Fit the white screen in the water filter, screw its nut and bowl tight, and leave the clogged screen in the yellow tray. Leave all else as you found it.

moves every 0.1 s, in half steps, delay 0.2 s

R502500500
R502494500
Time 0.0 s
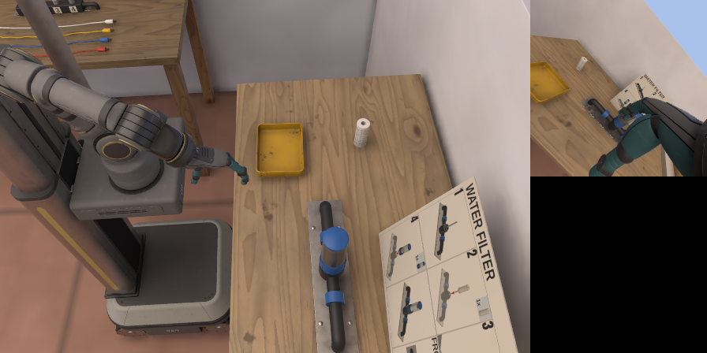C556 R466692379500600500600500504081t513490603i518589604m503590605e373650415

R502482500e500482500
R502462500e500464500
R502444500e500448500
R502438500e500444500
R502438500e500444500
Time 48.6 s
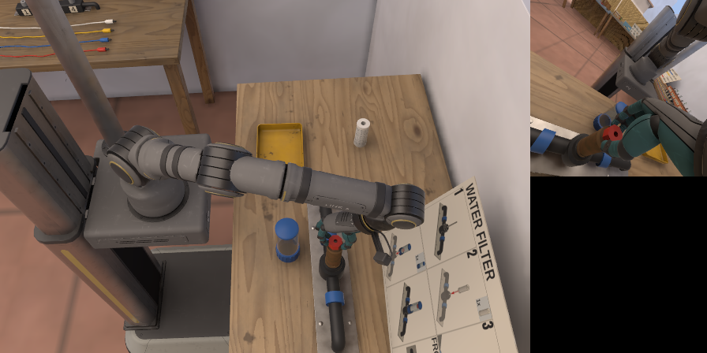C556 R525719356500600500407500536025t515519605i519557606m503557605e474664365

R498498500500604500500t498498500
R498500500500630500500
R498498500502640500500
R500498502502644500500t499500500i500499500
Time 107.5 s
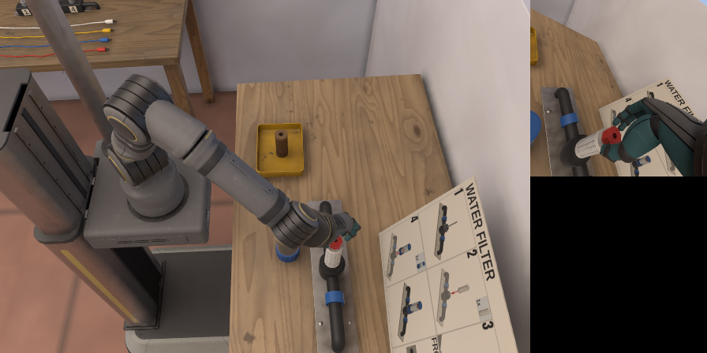C556 R525717356500600499581500559034t513516605i517563606m503563605e445634373

R497504496500358502500
R498504498500358502500
R499504496498358502500
R500504498498362502500t500502500i500496500m500498500
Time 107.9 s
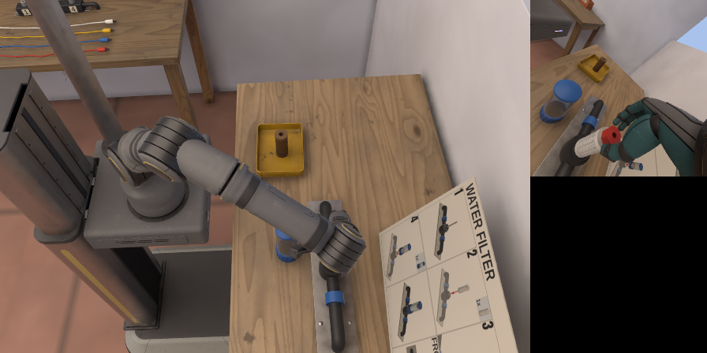C556 R525717356501600500511500599034t513516605i517563606m503563605e458647362

R500504498496396503500t500506500i500493500m500495500
Ri500493500m500495500
Rt500505500i500493500m500495500
R498500500498496502500t499500500i500498500m500495500
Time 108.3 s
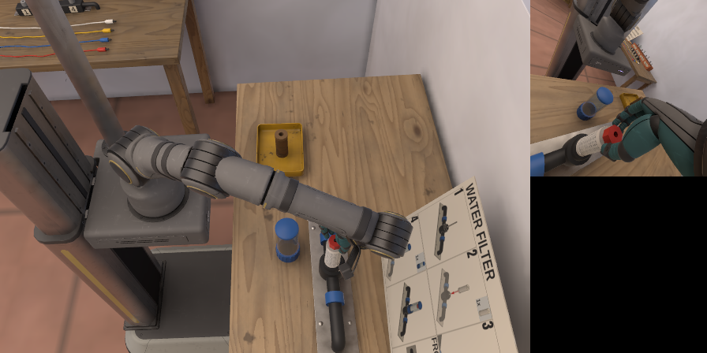C556 R525718356501600501437500578030t513518605i517559606m503561605e470660363

Ri500498499m500495500
Rt500502499i500496499m500499500
Rt501511498i500491498m500499499
Rt501519495i500487496m500496498
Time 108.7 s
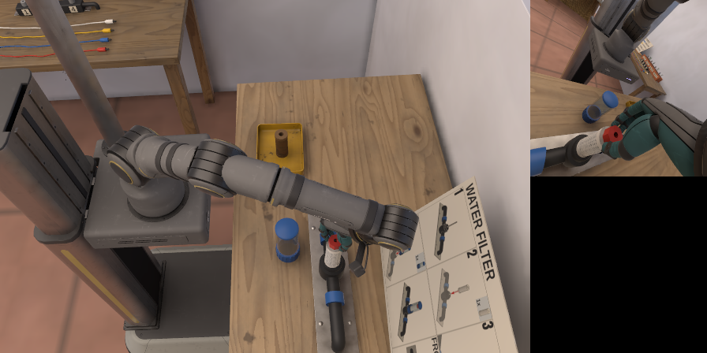C556 R524718356500600500431500572024t513519605i517556606m503555606e472661364

Rt502525492i499483494m500493497
hold
R500498498
Ri500483494
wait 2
R500500500500544500500
R498500500500590500500
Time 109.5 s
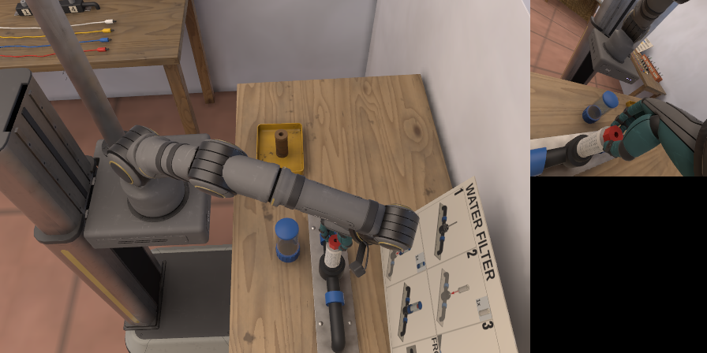C556 R524718356500600500431500572021t512521605i518554606m503554605e472661364

R498500500500628498500
R500498500500640500500
R500498500502642500500t506523493
R500498500502642500500
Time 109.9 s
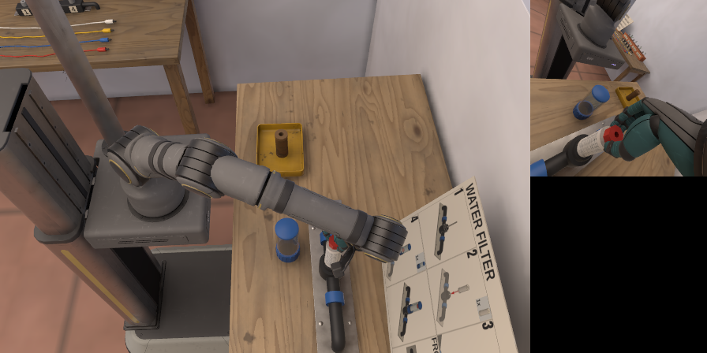C556 R524718356500600499464501593021t511522604i519554606m503555605e466656361

R500498500502642498500
R500498500500644498500
R500500500500644500500
R500500500500642500500
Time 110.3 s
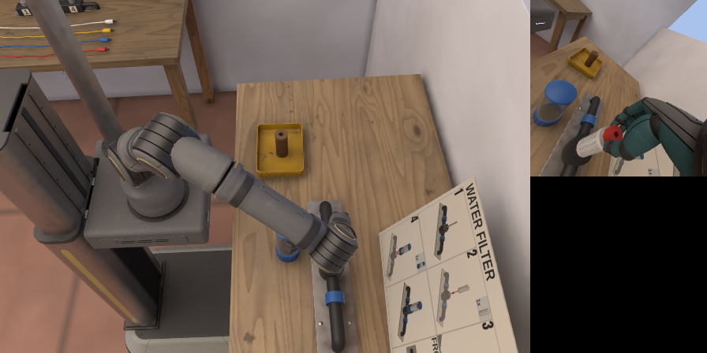C556 R525718356500600500534500594021t512522605i519554606m503555605e452642365

R500500498500636500500
R500500498500630500500
R500500498500614500500
R500500498500592498500
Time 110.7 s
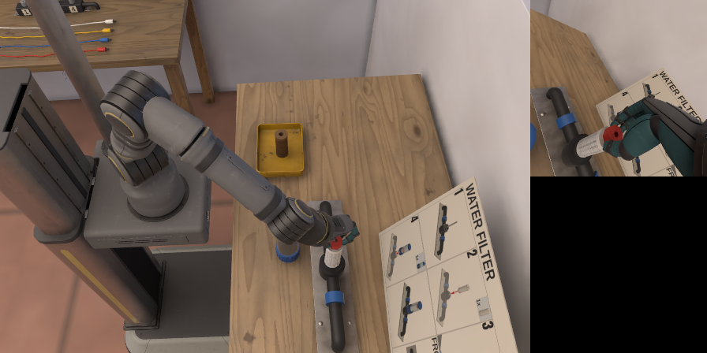C556 R525718356499600500592501538021t512522605i519554606m503554605e442631378

R500500498500576498500
R500500500500566498500
R500500500500566500500
R500500500500572500500
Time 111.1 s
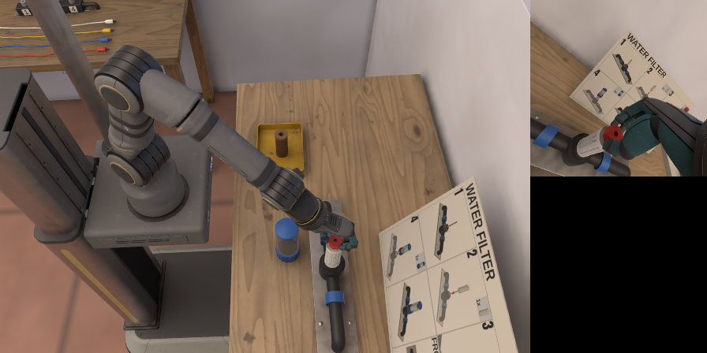C556 R525718356499600501596501471020t513522605i519555606m503555605e439629387

R500500498498578500500
R502498498498582498500e532510546
R502498498496598501500t505522492i498481493
R502498498498616500500
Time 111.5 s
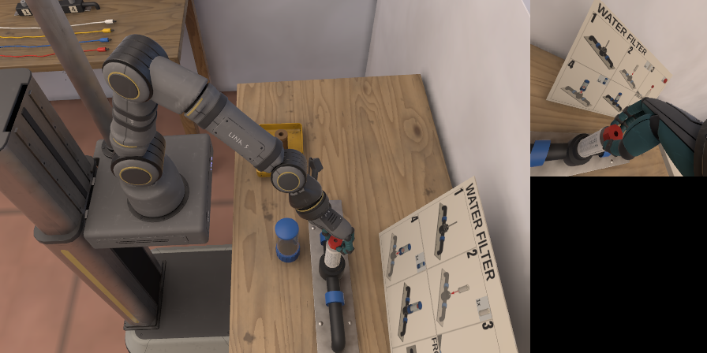C556 R525718356499600502576501435020t513522605i519555606m503555605e442629393

R501498496498632500500
R499498496498640500500
R500498498498642500500
R500498498498642500500
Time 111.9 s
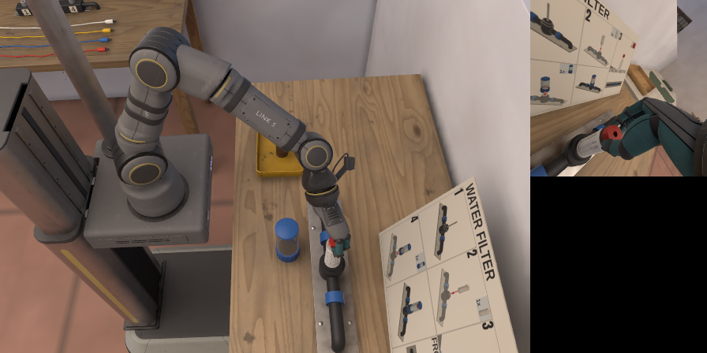C556 R525718356500600501533501406020t515521605i518555606m503554605e451633402

R500500498500642500500
R500500498500642500500t502524492i499483494m501496498
R500500498502642500500
R498500498502638502500t502520494i499485495
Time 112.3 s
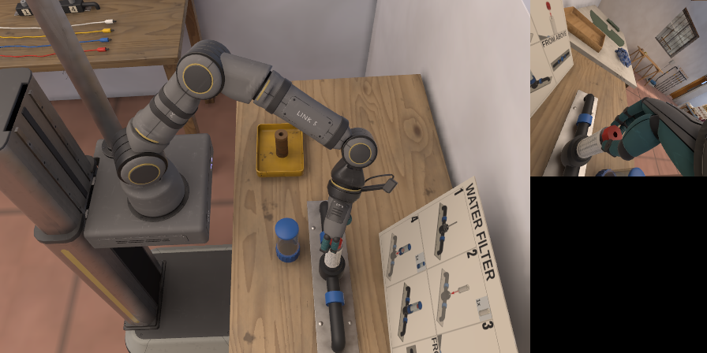C556 R525718355501600500452500412021t514521605i518554606m503553605e468645406

R498498498502602502500t502508498i499494498m500498499
R498498498502556502500t501499500i499500500m499499500
Rt502499500i500501500m499500500
R500498498t502499500i500502500m500501500
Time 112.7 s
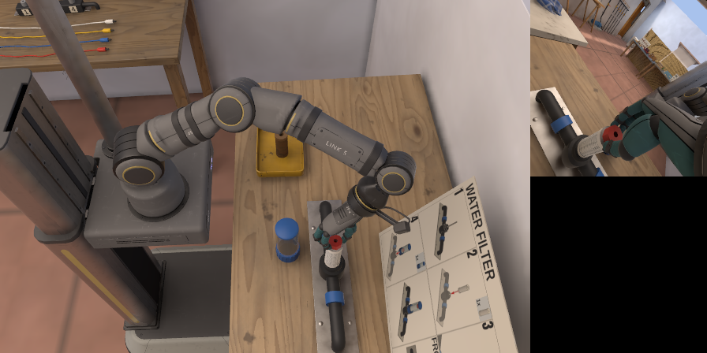C556 R525719355500600499402500481021t512521605i518554606m504554605e480659396

R500496498t502499500i500502500m500502500
R500496498502496500500t501497500i500505500m500505500
R500496498500462500500t500495499i500507499m500507500
R502498498500418500500t499496499
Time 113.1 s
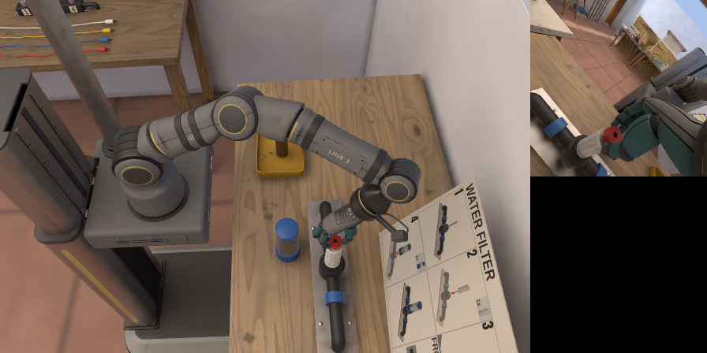C556 R524718355500600500401500490026t513518605i518557606m503555605e481660395

R502498500500380500500t499500500i500503500
R502498500500364500500m501501500
R500498502500358500500e412408539
R500500502500356500500
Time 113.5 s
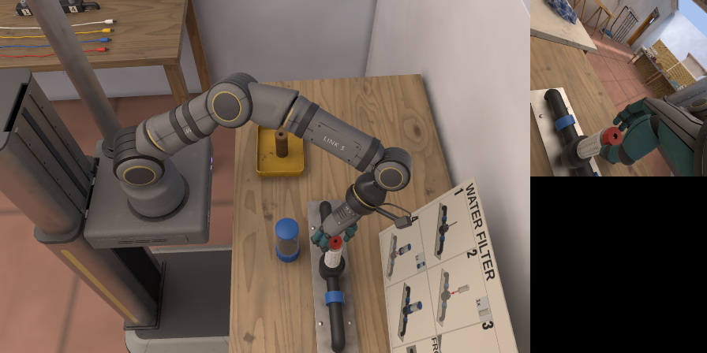C556 R525718355500600500411500455036t513514604i518563605m503562605e477655401

R500500502500356500500
R503500504500358500500
R503500504500358500500
R501500504500360500500
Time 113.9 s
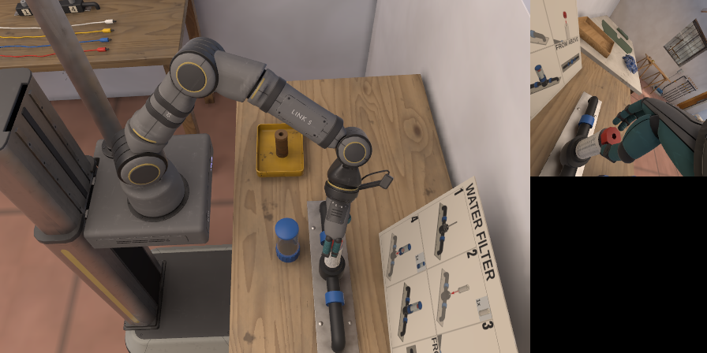C556 R525718355500600500473500404035t513516605i518563606m504562605e461640405

R498500502500374498500
R498500502500394498500
R500500502500410498500
R500500500500418500500
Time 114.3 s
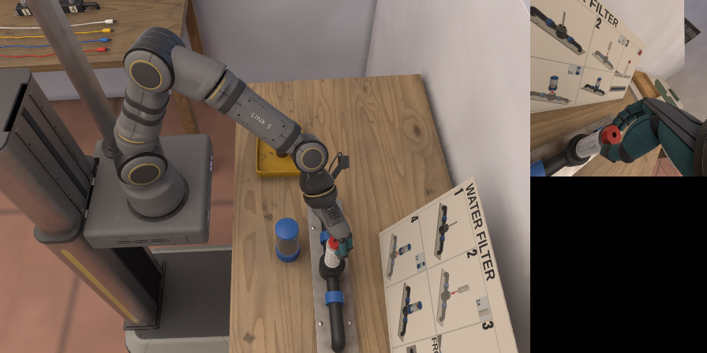C556 R525718356499600500551501414035t513516605i518563606m504562605e446630399

R500498498500426500500
R499498496500432500500
R502498498500434498500
R502498500502432498500
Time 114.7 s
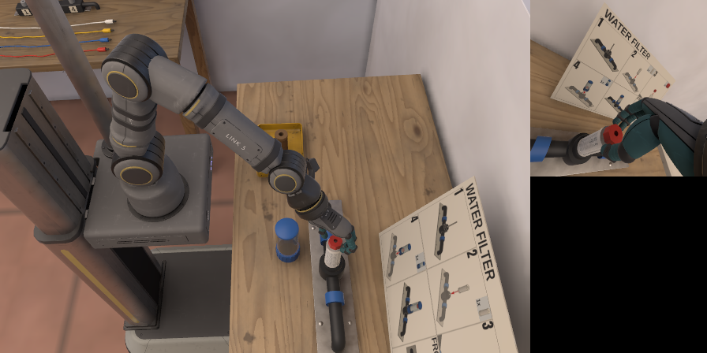C556 R525718356499600500586501450035t513516605i518563606m504562605e440628392

R502498500502416500500
R502498502502400500500
R502498502502382498500
R502498500502370498500
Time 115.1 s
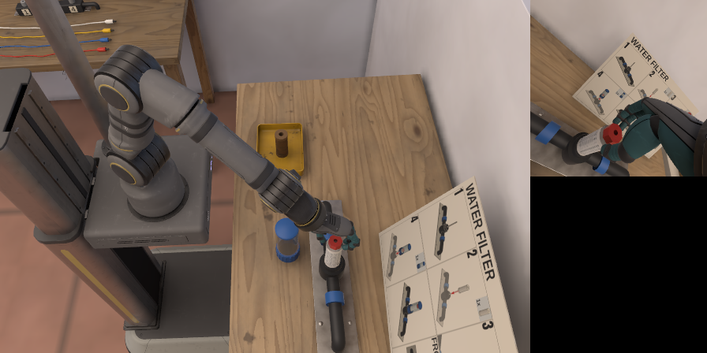C556 R524718356499600499598501481035t513516605i518563606m504562605e439629386

R500498498502362500500
R500500498502358502500
R498502498502358502500
R498504498500358502500
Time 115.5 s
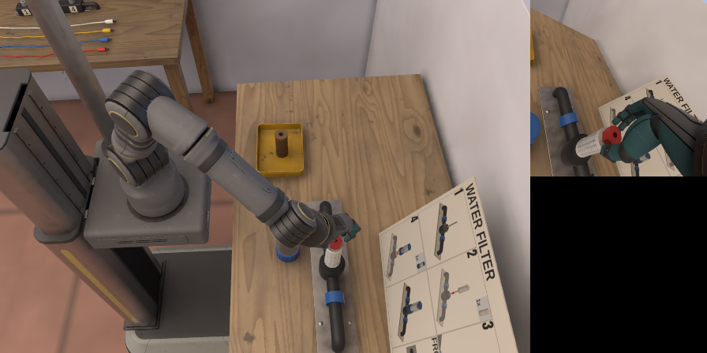C556 R525718356500600499588500547035t513516605i518563606m504562605e446634375

R497504496500360502500
R497504496500360502500
R497504496498360502500
R498504498498360502500t500501500i500498500
